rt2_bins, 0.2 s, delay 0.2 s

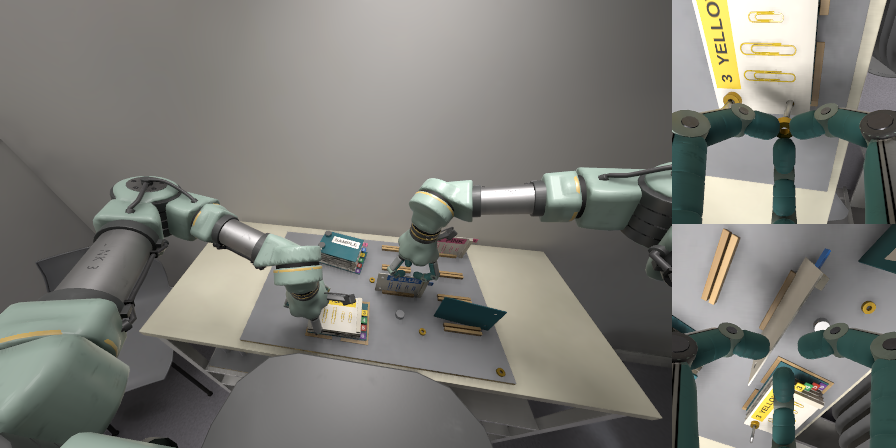R 490 -125 131, 6 0 -100, -100 0 -6, 25, tips 0 -21 132, 18 10 133, -18 10 133. L 368 109 85, 15 0 -99, -86 -50 -13, 11, tips 0 14 132, 11 -6 132, -13 -7 133. Base. Camera 109 12 621, 74 11 -67, 15 -99 0

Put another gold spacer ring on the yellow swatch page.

0 128 128 128 128 128 128 211 128 128 128 128 128 128 128 128 128 128 128 124 128 128 128 255 128 128 128 128 128 128 128 128 128 128 128 128
